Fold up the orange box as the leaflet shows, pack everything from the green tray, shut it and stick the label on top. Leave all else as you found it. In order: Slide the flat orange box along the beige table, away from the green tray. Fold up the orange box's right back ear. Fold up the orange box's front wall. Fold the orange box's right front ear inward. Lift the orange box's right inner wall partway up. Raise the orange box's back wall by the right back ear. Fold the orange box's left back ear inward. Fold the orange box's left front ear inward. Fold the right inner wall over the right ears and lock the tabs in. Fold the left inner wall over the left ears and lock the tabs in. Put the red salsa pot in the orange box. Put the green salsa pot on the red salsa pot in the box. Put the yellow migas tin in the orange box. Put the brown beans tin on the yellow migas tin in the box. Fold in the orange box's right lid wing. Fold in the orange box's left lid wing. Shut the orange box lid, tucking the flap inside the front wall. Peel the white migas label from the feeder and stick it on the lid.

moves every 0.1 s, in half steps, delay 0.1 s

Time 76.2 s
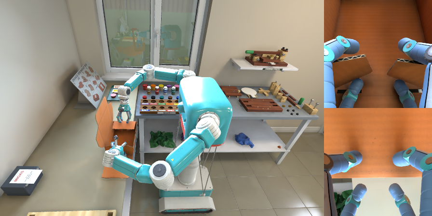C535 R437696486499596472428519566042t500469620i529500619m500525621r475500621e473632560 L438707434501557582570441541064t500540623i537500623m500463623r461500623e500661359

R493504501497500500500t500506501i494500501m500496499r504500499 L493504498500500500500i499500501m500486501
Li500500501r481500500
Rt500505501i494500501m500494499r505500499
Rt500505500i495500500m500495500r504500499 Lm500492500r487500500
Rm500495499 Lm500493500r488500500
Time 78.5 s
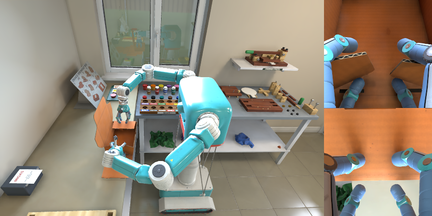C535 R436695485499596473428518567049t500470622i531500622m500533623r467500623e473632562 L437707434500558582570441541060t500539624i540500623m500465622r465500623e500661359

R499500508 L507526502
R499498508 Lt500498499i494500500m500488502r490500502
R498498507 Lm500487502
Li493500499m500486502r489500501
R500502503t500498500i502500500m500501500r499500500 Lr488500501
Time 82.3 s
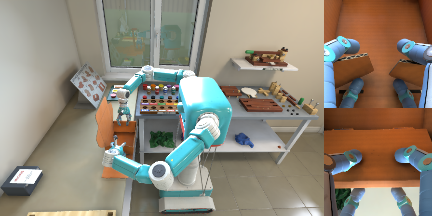C535 R437700486500597477428516568055t500466624i535500624m500534623r466500623e473634559 L437707434500558582569441541062t500538623i537500623m500463623r462500623e500661359

R505520491522500498500i495500498 Li501500500m500469498
R505520491524500499500 L506526501
R503518490524500499500
R501514492520500499500 Lm500469498
R499506496511500501500 Lm500469498
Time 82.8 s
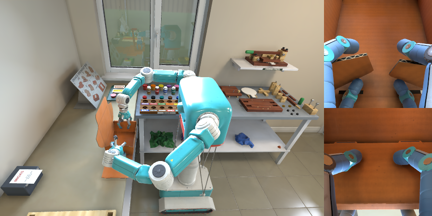C535 R438705484500600497428502570055t500466624i532500622m500534623r466500623e472634547 L437707434500557582569441541063t500538623i538500623m500462623r461500623e500661358

R499502498i498500500 Li500500501r478500500
Ri499500500
hold
R498502501t500506500i501500501m500496501r504500501
R498504504 Lm500468498
R499506506t500506499m500495500r504500500
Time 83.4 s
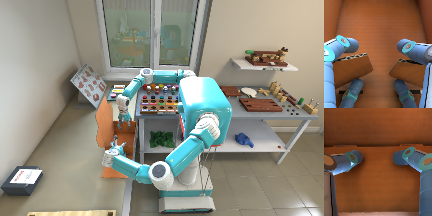C535 R438706484499600500428500570049t500469624i533500623m500532624r468500623e472634546 L437707434500557582569441541063t500538623i539500624m500462623r461500623e500661358

R498506507t500500499m500494500r506500500 Lr479500500
R498506507m500494500r506500500
R498506507m500494500
R498504507502500499500m500494500r506500500 Li499500499
Rm500494500r506500500 Lr480500500
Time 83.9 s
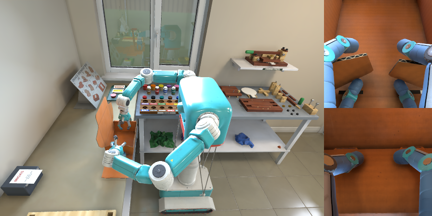C535 R438707486500600500428500570042t500469623i533500623m500524624r475500623e472635547 L437706434500557582569441541063t500538623i538500623m500462623r461500623e500661358

R498502504m500494500r506500500
R498500504m500494500r506500500
Rm500494500r506500500
R497498502m500494500r506500500 L503526500
R498498504m500494499r506500499 Lr481500500
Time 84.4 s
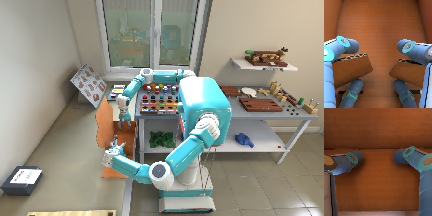C535 R438707486500600500428500570035t500468623i533500623m500517624r483500624e472635548 L437706434500557582569441541063t500538623i538500623m500462623r461500623e500661358

R498498504t500500501r507500499 Lr481500501
Rt500508498i488500497m500489495r511500495 Li500500501
Rt500518493i474500490m500478486r521500486 Lr482500501
Rt500527488i463500481m500469476r530500476
Ri463500481
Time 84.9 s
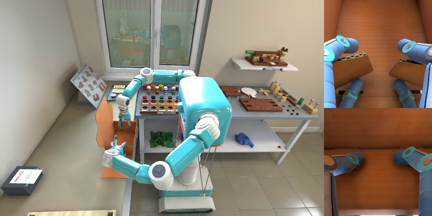C535 R438707487500600500428500570027t500471622i531500623m500511622r489500622e472635548 L437706434501557582569441541063t500538623i539500623m500462623r461500624e500661359

Rt500520490i469500483r527500479
Rt500513494i477500489m500473479r526500480 L504526499r483500500
Rm500473478
Rt500509496i482500492m500476483r523500484
R501500494t500506498i487500494m500480486r520500487 Li498500499r484500500
R501502494t500504499i490500496m500482488r517500489 Lm500469497
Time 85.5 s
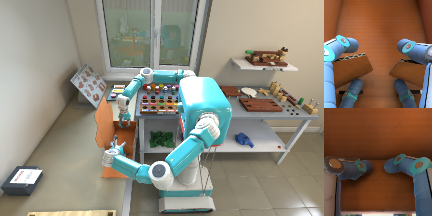C535 R438707488500600501428499570011t500481620i519500620m500506621r494500620e472635548 L437706434500557582569441541063t500538623i539500624m500462623r460500624e500661358

R501504494t500502499i493500497m500484489r515500490
R499504496t500501499i495500498m500485490 Lr485500500
Rt500501500i496500499m500486491r514500492
R501504494t500501500i497500499r510500494
Rm500487491
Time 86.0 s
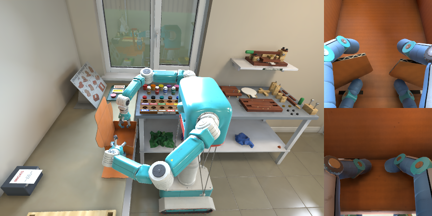C535 R438708488500600501428499570013t500480621i520500621m500506621r494500620e472635548 L437706434500557582570441541064t500538623i538500623m500461623r460500624e500661359

Rt500501500i497500500r510500495 Lr486500500
Rt500499500i498500500r509500495
Lt500500501i500500501
Lr487500501
Ri499499500m499488492 Lm500470498
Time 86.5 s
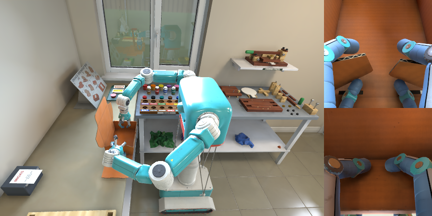C535 R438708488500600501428499570014t500479621i521500621m500506620r493500621e472635548 L437706434500557582570441541064t500539624i539500624m500461623r460500623e500661358

R501506494502500499500i500499500m499489493r508500496 L503524500
R501508494507500499500i500499500r507500496 Lr488500501
R499508493510500500500i498499499m500493497r507500497
R501510494509500498500i498499499m500494497r506500497
R501510494507500499500i499499499 Lt500499499i499500499
R501510494510500500500i499499500 Lm500471498r489500501
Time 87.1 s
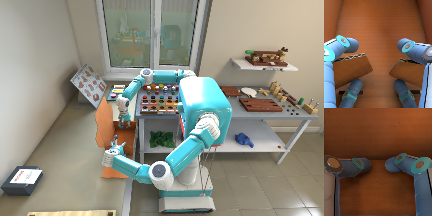C535 R438709488500600507429495570015t500479621i521500621m500507621r493500621e472635544 L437706434500557582570441541064t500539624i539500624m500461623r460500623e500661359

R501508494510500500500t500499501i500499501m500492496
R501510494509500498500t500501500i499499500m500494497
Rt500501500i499499500 Li499500500r490500501
R501506494503498500500t500500499i497500499
hold
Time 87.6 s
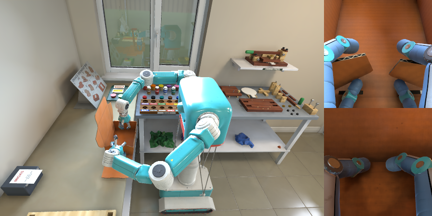C535 R438710488500599514429491570015t500479621i522500621m500507621r493500621e472636541 L437706434500557582570441541063t500538623i538500623m500461623r460500623e500661359

hold
Rr506500497 Lr491500500
R501502494499500498500 Lm500472498
hold
Rt500500501 Lr492500501
R499502496498500501500i499500500m500499499r501500499 Lt500501500
R498502494498500504500t500498502i502500501m500509501r490500501
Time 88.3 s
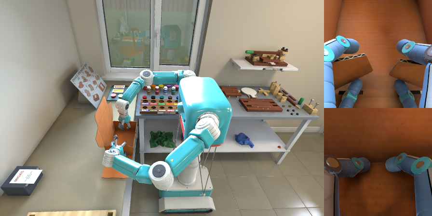C535 R438710488499599514429490569016t500478621i521500621m500507621r493500621e472635541 L437706434500557582570441541063t500538623i538500623m500461623r460500623e500661358

R493498495496498511500t500497502i504500502m500517502r483500502 Lr493500501
R488492497493498521500t500497502i504500502m500518502r482500502
R482488499491498527500t500498501
R482486499491498530500m500506500r494500500 Li500500501
R482486499491498530500m500502500r498500500 Lr494500501
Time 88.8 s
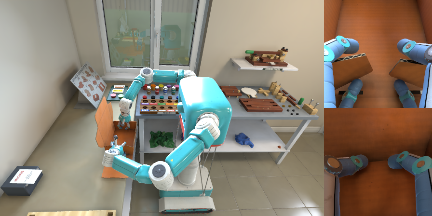C535 R435708487483598508430482569037t500475623i525500623m500525623r475500623e472633544 L437706434500557582570441541064t500539623i538500623m500461623r460500623e500661358

R482486499491498530500
R482488499492498529500 Li499500500m500473499
R483488498491498527500
R489492499494500518500 Lr495500501
hold
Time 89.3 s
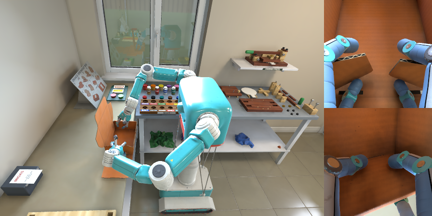C535 R430705487457590500435469570038t500474623i525500623m500526623r474500623e472628550 L437706434500557582570441541064t500539623i539500624m500461623r461500623e500661358

Li499500499
hold
Lr496500501
Li499500500m500474499
hold
R498500501
Lr497500501
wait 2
Rt500506500i495500500m500495500r504500500
Lr498500501
Rt500506500i495500500m500495500r505500500
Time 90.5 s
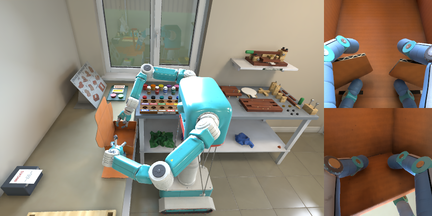C535 R430705487456590500436469570033t500477623i524500623m500524623r475500623e472628551 L437706434500557582570441541064t500539623i538500623m500461623r461500623e500661358

Rt500506500i495500500m500495500r505500500
Rt500505500i495500500m500495500r505500500 Lt500499500m500475500
Rt500506500i495500500m500495500r505500500 Lr498500501
Rt500500499i494500500m500495500r505500500
R498504501i496500500m500495500r505500500
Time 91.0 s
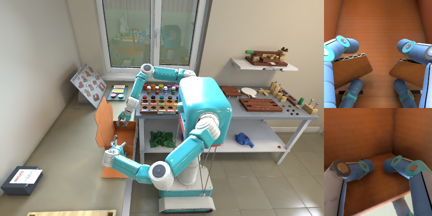C535 R430705487456590500436469570019t500484624i517500624m500516623r483500623e472628551 L437706434500557582570441541064t500538623i538500623m500461623r461500624e500661358

R498510501i500500499m500494500r505500500 Lr499500500
R498514501m500494500r505500500
R498514501m500496500r505500500
R498514501i497500499m500497499r502500499
R497514500t500504498i491500497m500493496r505500497
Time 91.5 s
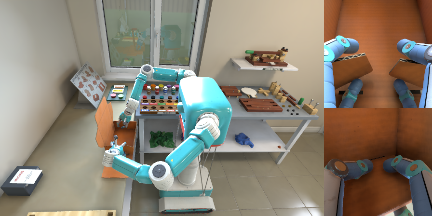C535 R430707487456590500436469570016t500483623i518500623m500511624r488500624e472629551 L437706434500557582570441541063t500538623i538500623m500461623r461500623e501661358

R497512500t500508497i486500495m500489494r508500495 Lt500500501m500476499
R499512498t500508497i486500494m500489494r509500495
R499514498 Lr499500500
R500516500i488500495m501489494 L503526500i500500501r500500501
R500518500m501489494 Lr500500501
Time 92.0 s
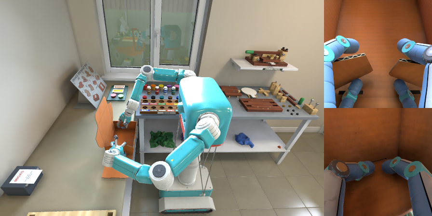C535 R430709487456590500436469570012t500485622i515500623m500510623r490500622e472630550 L437706434500557582570441541064t500539624i538500623m500461623r461500623e500661358

Rm501489494 Lr500500501
R500520500 Li499500500m500476500r499500500
Lt500499499r500500499
hold
R499520498 Li498500499m500477500
hold
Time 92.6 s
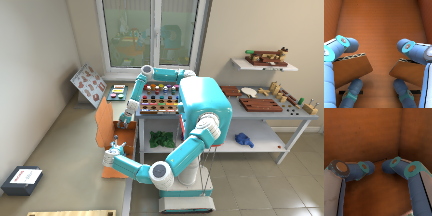C535 R430709487455589499436468570011t500485622i515500623m500510623r490500621e472631550 L437707434499557582570442541063t500538623i539500624m500462623r462500623e501661358

R500522500 Lm500476500
Lr499500501
R500520500 L503526500
hold
hold
R500522500
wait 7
R500526500 Lt500500501
R500528500
R500528500 Li500500501
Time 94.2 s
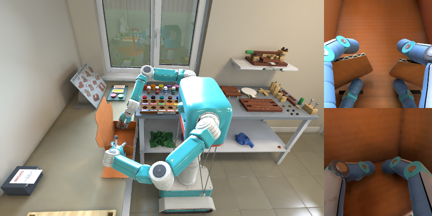C535 R430709487455589499436468570011t500485622i515500623m500510622r490500621e472631550 L437707434499557582570442541063t500538624i538500623m500462623r462500623e501661358

R501530502 Lt500500499
Lt500500499
R503530500 Li499500500m500477500
R503530500 L503528500
R503530500
R503532500 Li498500499
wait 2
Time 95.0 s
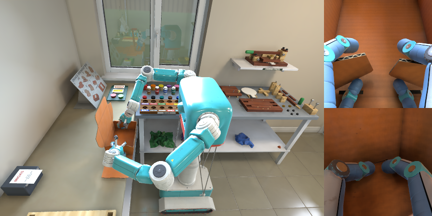C535 R430710487455589499436468570010t500486622i515500623m500510622r490500621e472631550 L437707434499557582570442541064t500539623i538500623m500462623r462500623e501661359

Lt500499500r498500501
R504532502502500499500
R504532502501500502500
R504532502501500502500
R504532502501500504500
R504532502502500506500
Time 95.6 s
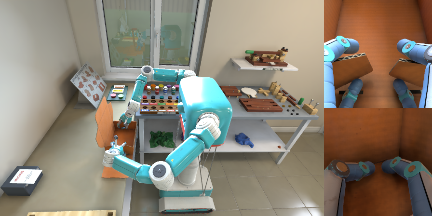C535 R430710487452588499437466570011t500486622i516500623m500510622r490500621e472631551 L437707434500557582570442541063t500538623i538500623m500462623r462500623e500661359

R503534500502500506500
hold
R503532500
Li500500501
hold
hold
Li499500500
Li499500499
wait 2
L501502494506500495500t500508501i507500500m500469497r489500501
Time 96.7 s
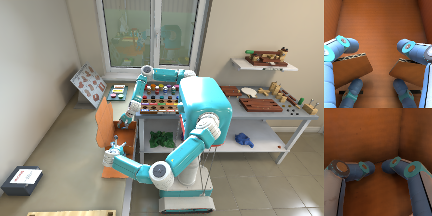C535 R430710487450587498437466570011t500486622i516500623m500510622r490500621e472631551 L437707434500557582570442541063t500538623i538500623m500462623r462500623e500661359

L506500488511500494500t500519500i518500500m500458493r478500499
L505494483513498497500t500528499i526500500m500450487r468500497
L505490483513498497500t500526499i525500500m500446481r463500493
L502490486510498497500t500515499m500453479r467500491
L497492487508498497500m500461479r477500492
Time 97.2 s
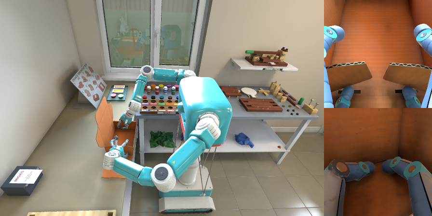C535 R430710487450587498437466570011t500486622i516500623m500510622r490500621e472631551 L439702433501550587570438535113t500565623i562500624m500438624r436500623e503663356

L496494485508498497500
L497494490509498495500t500499500m500478485r496500498
L495492494509498498500m500486491r508500504
L495492497509498498500m500494497r514500507
L496492501508498497500m500503503r516500507
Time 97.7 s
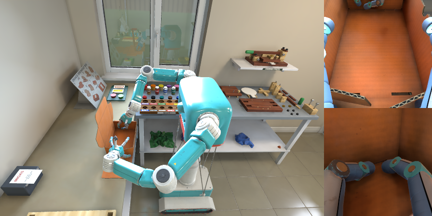C535 R430710487450587498437466570011t500486622i515500623m500510622r490500621e472631551 L439698432501542591570435530126t500569623i569500623m500404609r418500618e505664356

L496492508506498498500m500511507r515500505
L497492512m500520512r513500504
L497492512503498500500m500520510r511500502
L498494514504500499500m500520509r508500502
L501496517504500499500m500517506
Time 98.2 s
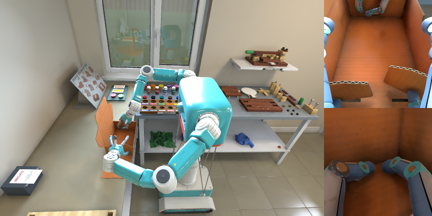C535 R430710487450587498437466570011t500486622i515500623m500510622r490500621e472631551 L439696434500539592569433528126t500569623i569500623m500422620r434500624e504665356

L503496520m500514504
L506496523r501500501
L505498526r499500500
L508498527m500502501r498500500
L508498527m500500501r497500499
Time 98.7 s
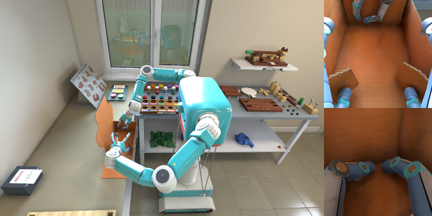C535 R430710487450587498437466570011t500486622i515500623m500510622r490500621e472631551 L441695440500537593569433527119t500569623i569500623m500437624r436500625e504665357

L509498524m500498500r496500499
L504498515m500497499r496500499
L497500505m500497499r496500499
L483500501m500496499
L470502498m500496499r497500499
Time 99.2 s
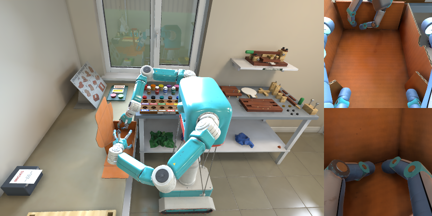C535 R430710487450587498437466570011t500486622i515500623m500510622r490500621e472631551 L442695444500537593569433527121t500569623i569500623m500435624r432500624e503666358

L463502499m500496499
L464500500m500496499
L477500500
L492500493m500496499
L507498464
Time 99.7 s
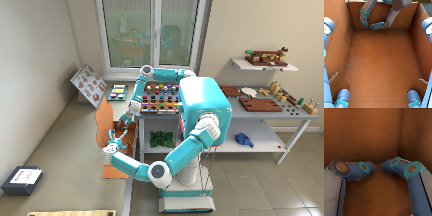C535 R430710487450587498437466570011t500486622i515500623m500510622r490500621e472631551 L435695444500537593569433527124t500569623i569500623m500432624r430500623e499666362

L517496431m500497499e531486458
L517492415497500500500r501500500
L515490412493500501500m500499499
L506488408487500500500m500501500
L502488412484502500500m500502500
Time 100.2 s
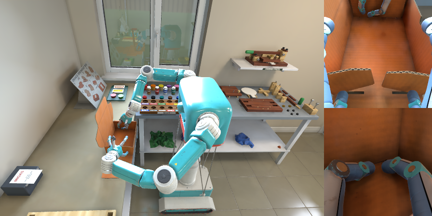C535 R430710487450587498437466570011t500486622i515500623m500510622r490500621e472631551 L439693424500541591569434530126t500569623i569500623m500429623r431500623e507660351

L499492444489502499500
L498498481496500498500
L497500500
L497500500
hold
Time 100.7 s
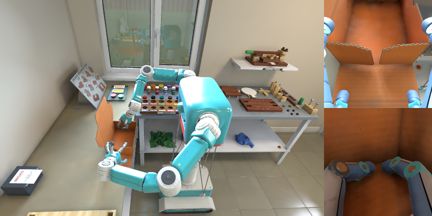C535 R430710487450587498437466570011t500486622i515500623m500510622r490500621e472631551 L439692414500546589569436533125t500569623i569500623m500431623r431500623e508657349

hold
L497502500
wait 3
L505486478492486483500t500491500i492500500m500509500r509500500
L514474456486470466500t500488500i488500500m500513500r512500500
R504530502 L518468445483464460500t500489500i489500500m500512500r512500500
